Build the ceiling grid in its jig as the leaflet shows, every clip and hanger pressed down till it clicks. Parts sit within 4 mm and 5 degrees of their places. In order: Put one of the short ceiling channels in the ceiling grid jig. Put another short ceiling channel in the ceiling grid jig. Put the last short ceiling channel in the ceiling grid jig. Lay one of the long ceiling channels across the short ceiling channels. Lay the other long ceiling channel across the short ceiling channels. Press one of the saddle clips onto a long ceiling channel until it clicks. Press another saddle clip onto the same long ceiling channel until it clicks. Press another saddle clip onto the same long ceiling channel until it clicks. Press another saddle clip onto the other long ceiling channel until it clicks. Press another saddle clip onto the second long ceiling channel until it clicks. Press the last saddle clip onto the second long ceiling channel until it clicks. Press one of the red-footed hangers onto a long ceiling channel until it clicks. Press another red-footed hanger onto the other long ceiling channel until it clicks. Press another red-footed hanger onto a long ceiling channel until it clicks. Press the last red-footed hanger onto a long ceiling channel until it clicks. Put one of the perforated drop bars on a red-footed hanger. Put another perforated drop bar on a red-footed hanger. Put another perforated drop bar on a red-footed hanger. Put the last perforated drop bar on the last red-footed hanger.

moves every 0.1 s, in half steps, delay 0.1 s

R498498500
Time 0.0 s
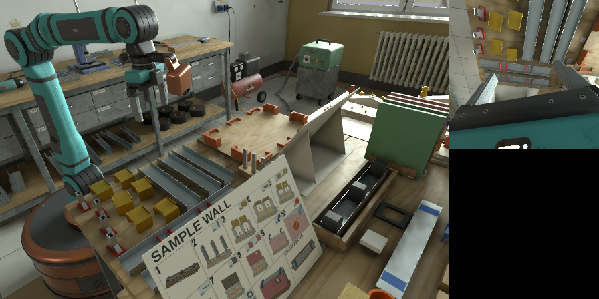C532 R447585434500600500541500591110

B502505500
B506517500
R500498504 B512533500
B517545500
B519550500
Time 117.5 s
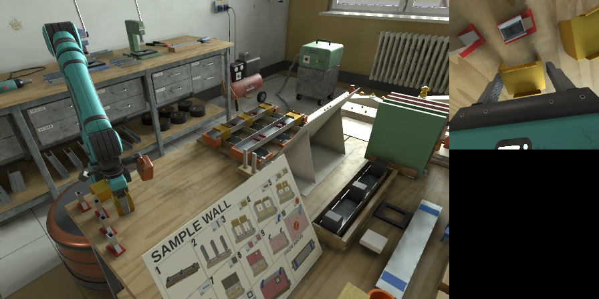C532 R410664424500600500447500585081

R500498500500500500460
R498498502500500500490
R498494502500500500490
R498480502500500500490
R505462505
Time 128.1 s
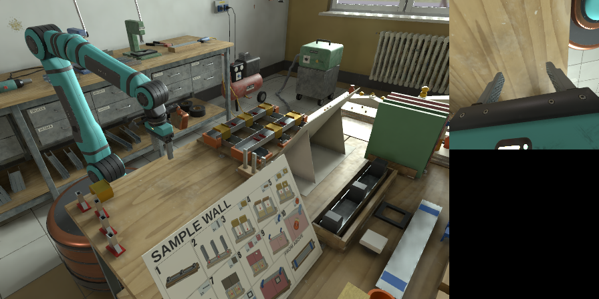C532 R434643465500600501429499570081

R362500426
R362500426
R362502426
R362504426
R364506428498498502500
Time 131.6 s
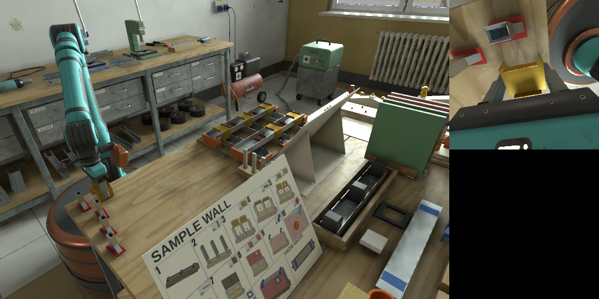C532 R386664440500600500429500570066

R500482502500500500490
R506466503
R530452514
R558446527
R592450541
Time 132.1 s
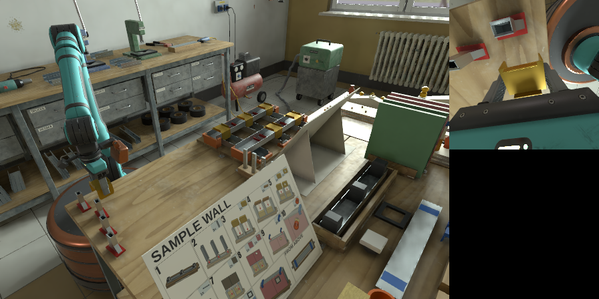C532 R388659441500600500429500570066

R615454550
R630462558
R637466562
R637472564
R639474563
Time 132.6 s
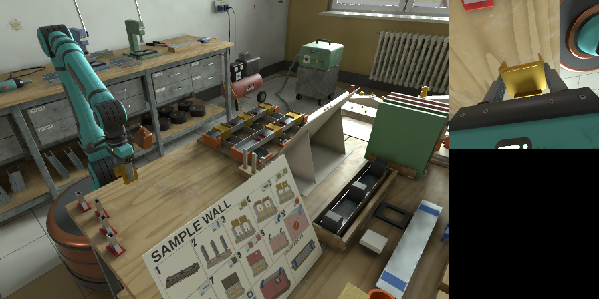C532 R413650451499600499429500570066

R639476563
R641478563
R641480563
R641480563
R641482563
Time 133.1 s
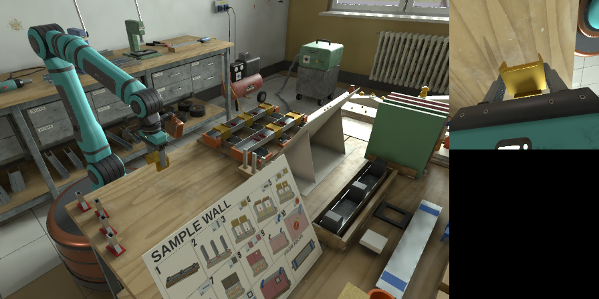C532 R440646463499600499429500570066

R641482563
R641482563
R641482563
R639482563
R641482563
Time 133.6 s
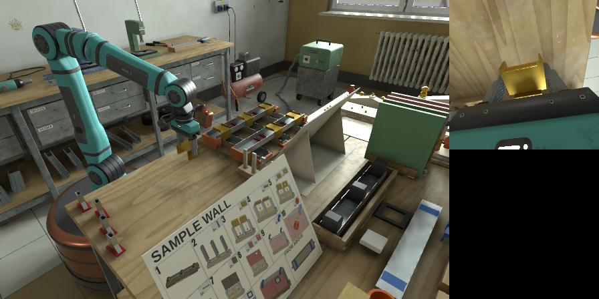C532 R468643474499600499429500570066

R641482563
R641484563
R641486563
R641486563
R641488563
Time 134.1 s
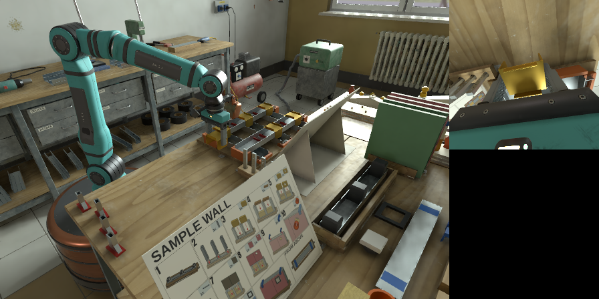C532 R495640486499600499429500570066

R639488561
R630492558
R617498552
R586510540
R555520523
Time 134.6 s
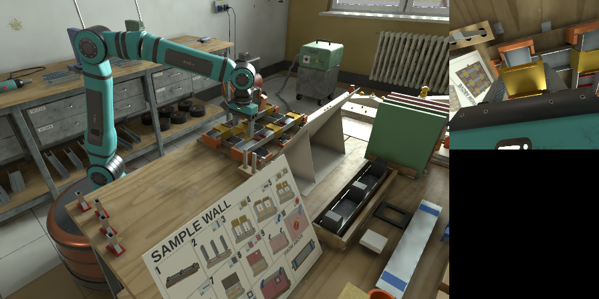C532 R520639497499600499429500570066

R526518511
hold
hold
R498498500
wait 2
R498512500
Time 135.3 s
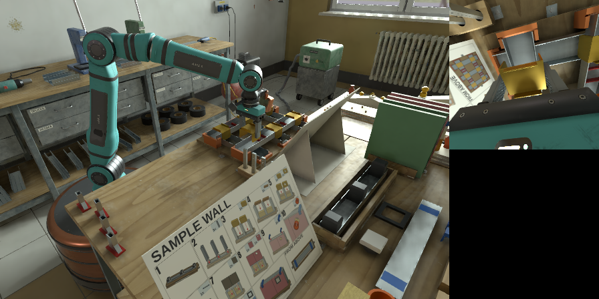C532 R523642498500600500429500570066

R498524498502502500500
R498534498
R498536498
R498538500
R498540500
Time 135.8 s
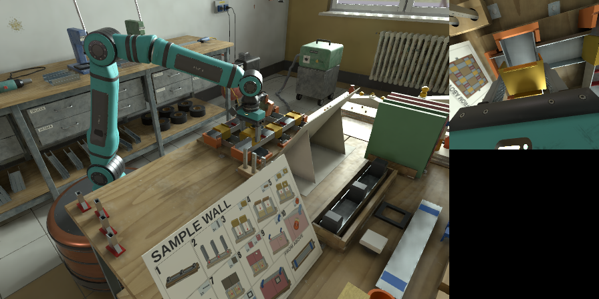C532 R523648498500600500429499571066

R498540500
R498538498
R498536498
R498536498
R498534500
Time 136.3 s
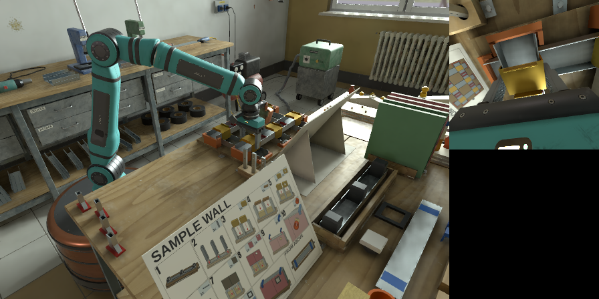C532 R523655498500600500429500571066

R498530500
R498530500500500500500
hold
hold
hold
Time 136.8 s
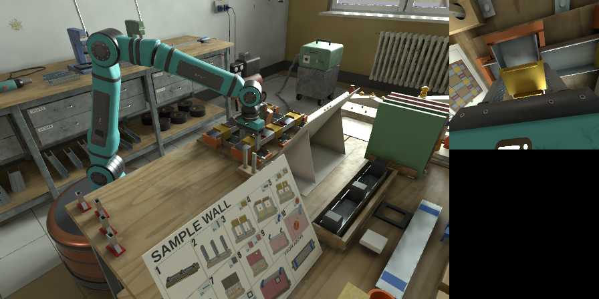C532 R523657498500600500429500571066

R498516500
R498506500
R498498500
R498494500
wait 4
R498498500500500500512
hold
hold
hold
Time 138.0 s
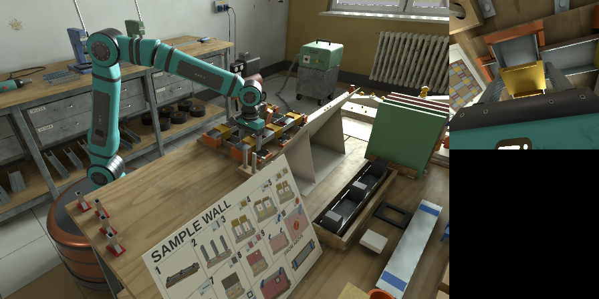C532 R523657498500600500429500571078

R498494498
R498480498
R498460498
R496438499
R491422495
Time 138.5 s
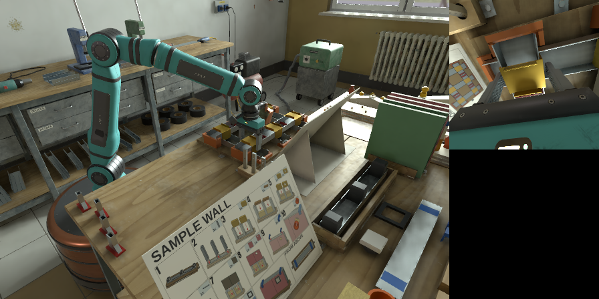C532 R523654498500600500429500571078

R470430482
R443446465500500500460
R413466444500500500460
R388478429500502500460
R375486419500502500478
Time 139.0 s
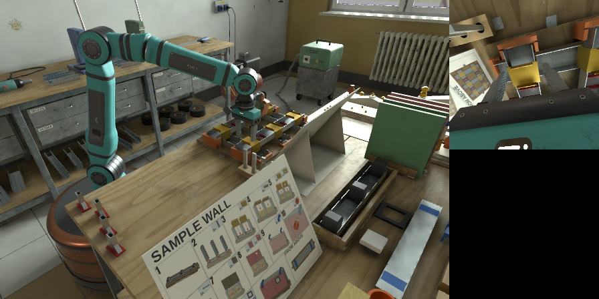C532 R515643493500600500429500570046

R369490415
R368494413500502500500
R366496414500504500500
R366496414
R366496414500504502500
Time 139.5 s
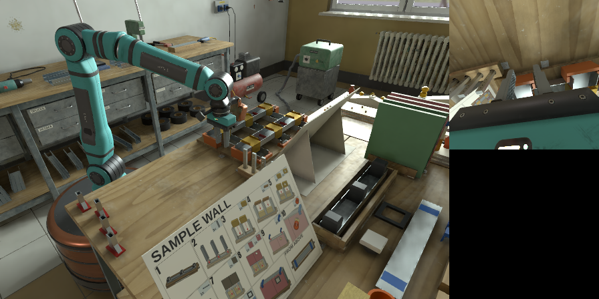C532 R490642477501600500430500572035

R366498414
R366498414498504502500
R366500414
R366498414
R368500413498502500500
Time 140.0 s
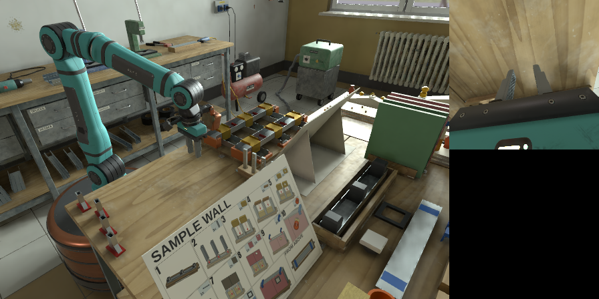C532 R464642460500600501432500573035

R366500414
R366500414498504500500
R366500414498504502500
R366500414
R368500413498504502500
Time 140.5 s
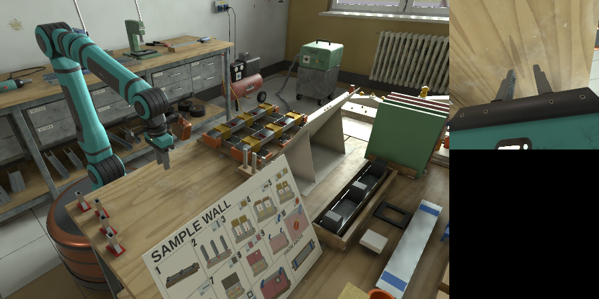C532 R439642444501600500433500575035

R366500414
R366502414
R366504414500504502500
R369506415
R375510419
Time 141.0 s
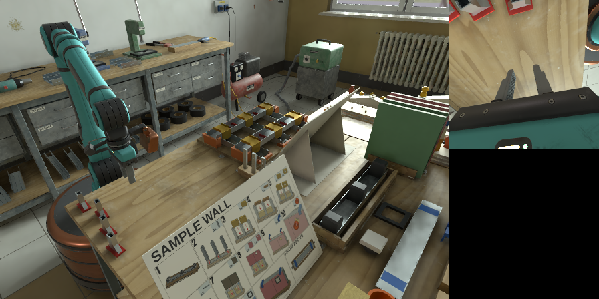C532 R413643428501600501435500576035

R386514427
R413520444
R443526463
R470522482
R487514492
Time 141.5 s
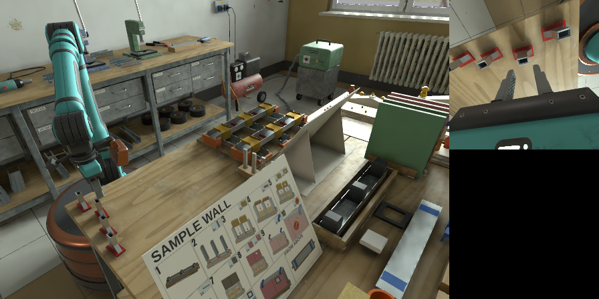C532 R395647416500600501435499576035

hold
R498500500498500500500
hold
hold
R500508502
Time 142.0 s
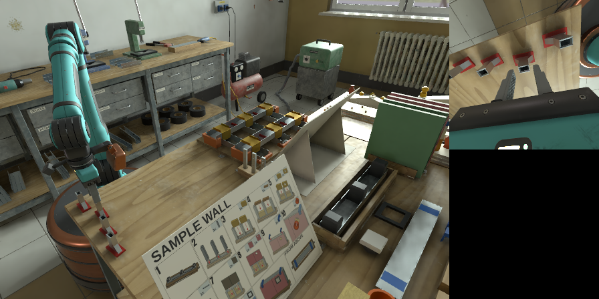C532 R394648415500600500435500576035

R500518502498502500500
R500536502
R498546502
R498548502
R498540502
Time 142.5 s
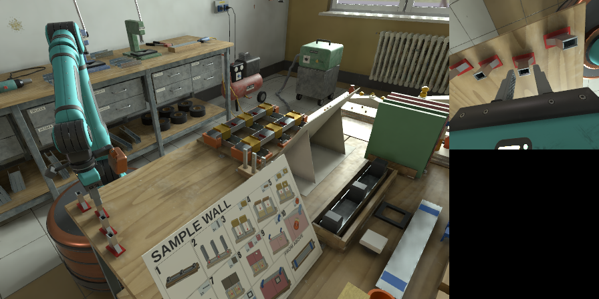C532 R394653415500600499436500577035

R498526502
hold
hold
R500500502500500498465
hold
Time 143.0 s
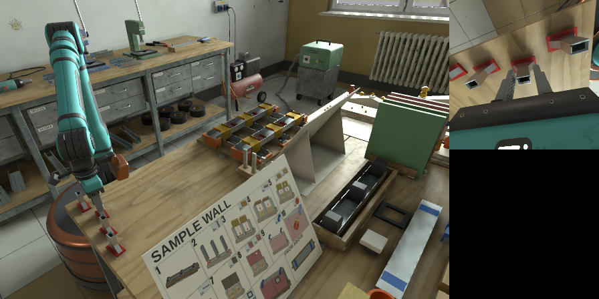C532 R394658415500600499436500577035

hold
R498498502500500500500
R498496500
R498482500
R500462502
R505430509
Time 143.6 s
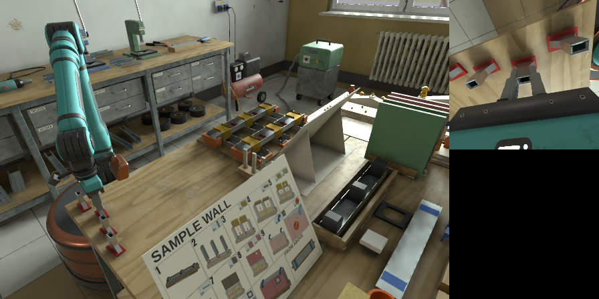C532 R394657415500600500436500577022

R514406518
R533392540
R552392560500498500500
R571410582
R584430596
